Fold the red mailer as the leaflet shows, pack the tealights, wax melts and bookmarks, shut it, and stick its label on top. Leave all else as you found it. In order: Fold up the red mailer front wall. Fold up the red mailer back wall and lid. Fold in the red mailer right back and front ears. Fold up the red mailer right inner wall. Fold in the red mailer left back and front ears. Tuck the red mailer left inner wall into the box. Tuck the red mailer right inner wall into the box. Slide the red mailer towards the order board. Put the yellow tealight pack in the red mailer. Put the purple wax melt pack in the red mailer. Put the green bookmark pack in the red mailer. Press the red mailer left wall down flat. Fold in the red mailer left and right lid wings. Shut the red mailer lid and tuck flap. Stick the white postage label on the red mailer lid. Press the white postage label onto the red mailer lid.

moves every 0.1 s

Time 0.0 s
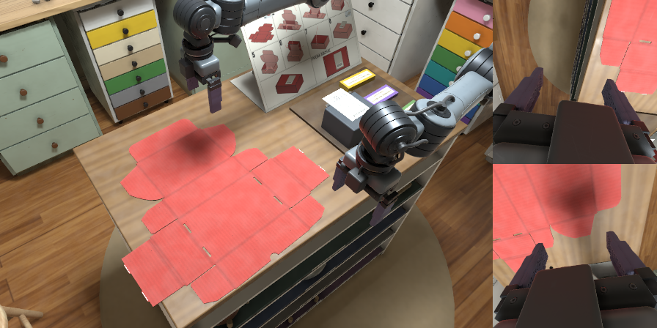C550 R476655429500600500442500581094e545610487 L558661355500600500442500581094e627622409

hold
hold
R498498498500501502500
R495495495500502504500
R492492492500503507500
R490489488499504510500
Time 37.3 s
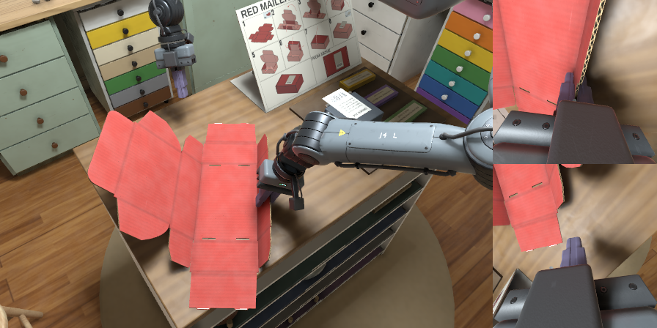C550 R458670448512588454402517506000e471578545 L511691376463593499593537502007e588592331

R486510482493487506500 L502501522501483499500
R484512478493487505500e492507479 L501501524501483499500e482511513
R483513475492487505500e491507476 L501501524501482499500e480512516
R483513474492486505500 L500501523501482500500
R484514474492486505500 L499501523501483500500
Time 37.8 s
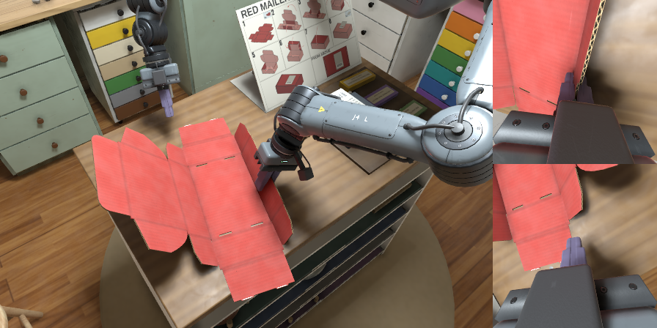C550 R450677435517582446403506478000e467583534 L511691389466593487587537533007e579599339

R484514474492487504500 L498501524501483499500
R484514475492487504500 L497501523501483499500
R483513474492487505500 L497501518501486500500
R483513474492487505500 L498501513500490500500
R483514474492487505500 L499502507501495500500
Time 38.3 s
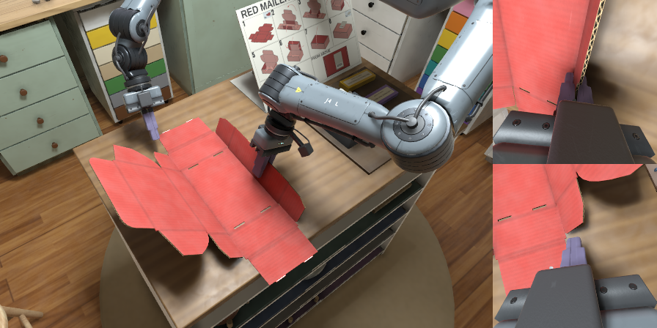C550 R440685421526575439412493454000e465589515 L510691398471593479576536554007e569607351

R484513476492487505500 L499504502501498500500
R491508485495492503500
R497503496
L501504500
hold
hold
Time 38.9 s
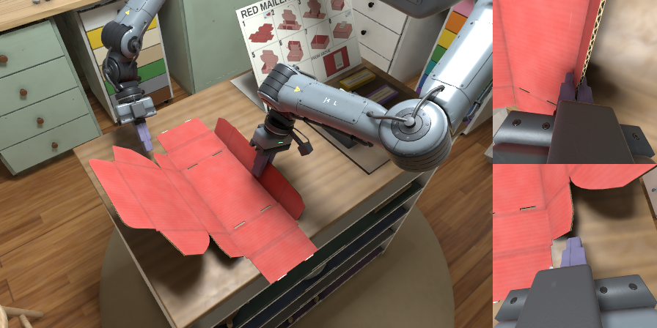C550 R437688416529572437417487446000e466593502 L510691398470593478576537554007e568608352

hold
hold
R501500501
hold
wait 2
R493508490
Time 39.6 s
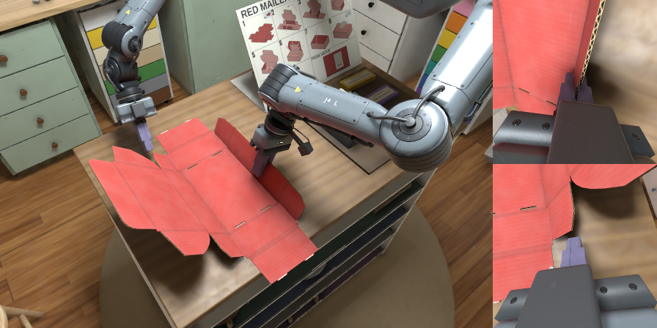C550 R437688415529572438417487446000e465593503 L510691399470593479576537554007e569608352

R489515479500501500500
R501511470
R514504473
R520498490502501503500
R521494509505501505500
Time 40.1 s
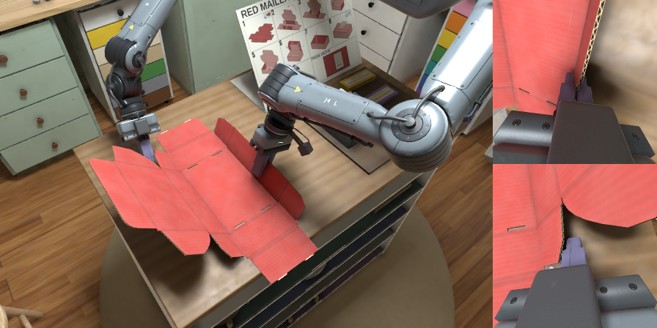C550 R441691405526574439416486447000e468596493 L509691399470593479576536554007e569608352

R520491520506501506500e489484540
R521491518505501506500
R522491513503502508500
R524490505501503509500
R525490499501503511500
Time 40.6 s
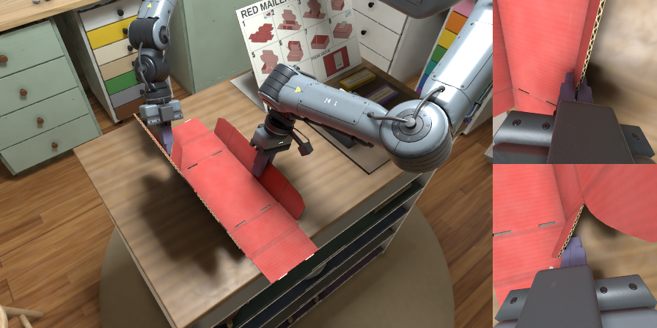C550 R453686412512581443417477450000e465590512 L510691399470593479575537554007e569608352

R524491495502504513500
R523493491503504514500
R522497488504504515500
R520501484505504514500
R517505482507504513500
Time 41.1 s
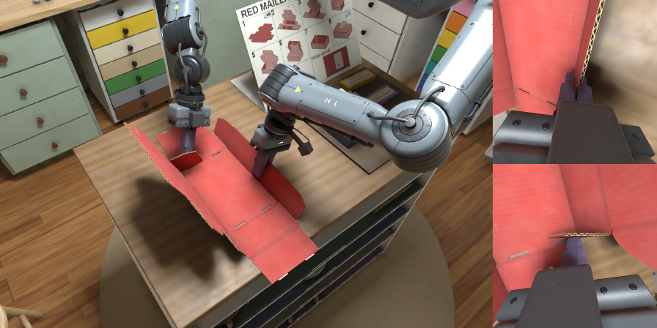C550 R464684406485585450422459454000e465591511 L510691399470593479575537555007e569608352

R513508479508504512500e502506459
R509512477507503510500
R501514477505502506500
R497514481504501503500
R496502500499500498500
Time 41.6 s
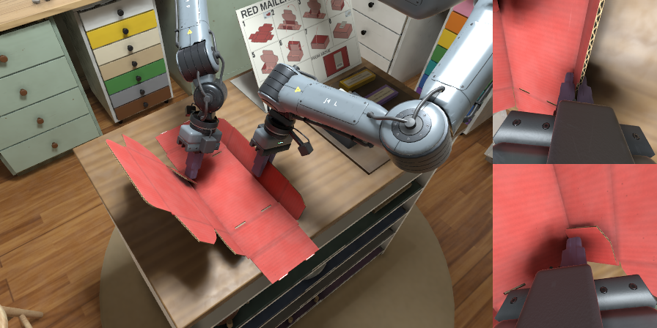C550 R466690395472587458425453452000e468595491 L510691399470593479575536555007e569608352

R497489520496498493500
R491484532498497491500
R488485530501498490500
R487491529507499491500e494483514
R490496530512499492500e495484501
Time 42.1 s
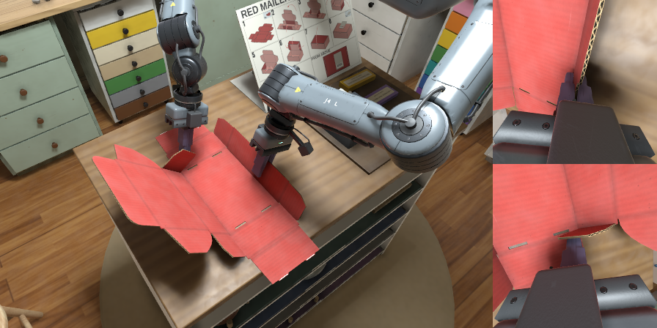C550 R462683409487590459421465450000e464589506 L510691398470593479575537555007e569608352

R502501536512500496500e497490507
R516505545510500500500e499495518
R523507548508500502500e500496523
R524506546507501502500
R527506544507501501500
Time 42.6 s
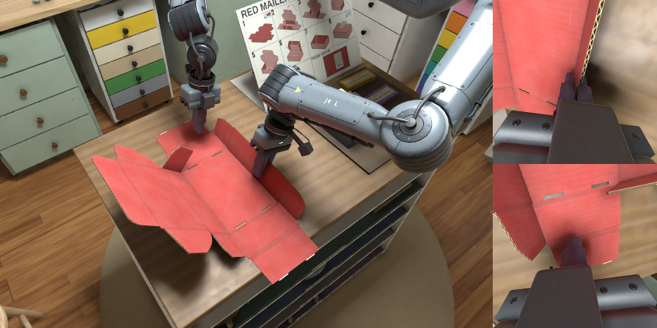C550 R471685434487596477420476445000e463585515 L510691398470593479575537555007e569608352

R532506540507500500500
R537506534507500499500
R541505525506500498500
R538504502504500497500e500508479
R530502480e498508464
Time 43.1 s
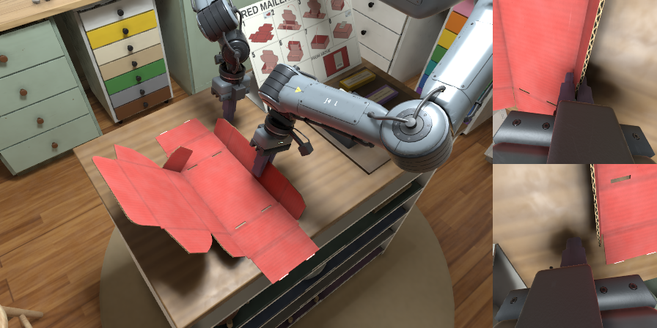C550 R491688444490599486419484443000e465589516 L510691399470593479575537555007e569608352

R507497476498500498500
R487494485494500498500
R477492488491500498500
R479492485490499497500
R482492481490499496500
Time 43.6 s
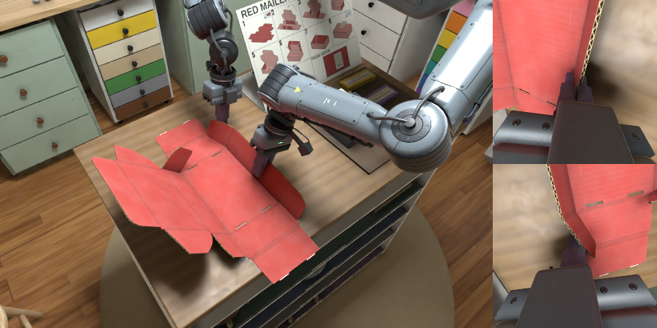C550 R484685435495596473419480445000e464588518 L509691398470593479575536555007e569608352

R485492477489499496500
R492494474489499495500
R498495472490499495500
R506499471492499494500e500504491
R512503474494499494500
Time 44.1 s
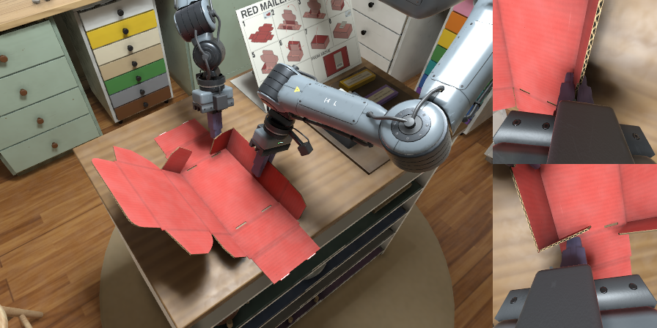C550 R483682420505590457418479447000e465589518 L509691398470593478575537555007e569608352

R517506479495499495500
R521507484496500497500
R524509491498500498500
R522509497
R505502503501500500500
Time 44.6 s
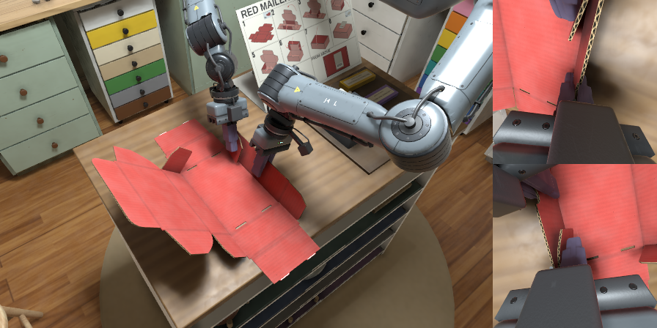C550 R493686415509588454417481447000e466594513 L509691399470593479575537555007e569608352

R486494507502500501500 L501503500500501499523
R476491510502500502500
R477492513503500503500
R481494519506501505500e495485506
R486496522508501506500
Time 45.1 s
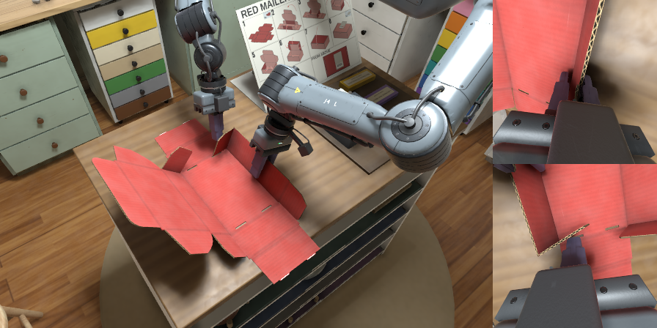C550 R482682422503592460418479446000e465589516 L510692399471593479575536555028e569608352

R492498515
L500500499
R500501501501500500500
hold
R500500499
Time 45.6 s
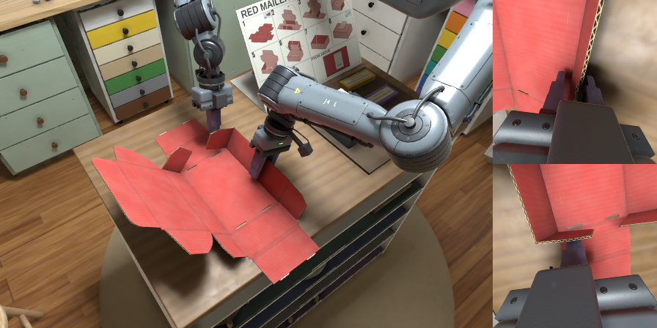C550 R481682425501593463418480446000e464587517 L510692398471593479576536555030e569608352

hold
hold
hold
hold
R495501504501508499512 L504486503e494491498
R489502508503515497500 L508472506e485479496
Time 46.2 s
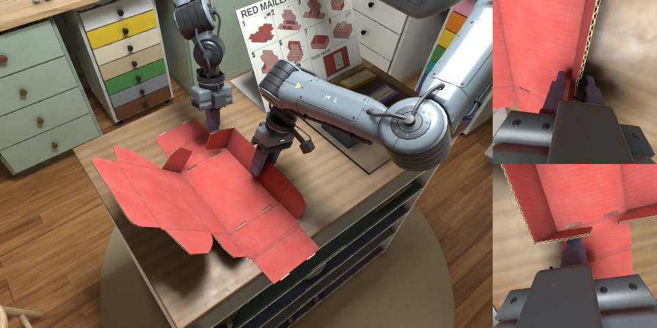C550 R480682426499594465414481452000e464587517 L511687399471593479576536555030e568606352

R486502509504517497500 L509467508e479470497
R486502509503517497500 L509469506501499499520e479466498
R487502509503517497500 L501479497503493497500e483466496
R486502509504517497500 L491491488505487496500e488469495
R486501509504517497500 L486495484507484495500e491471495
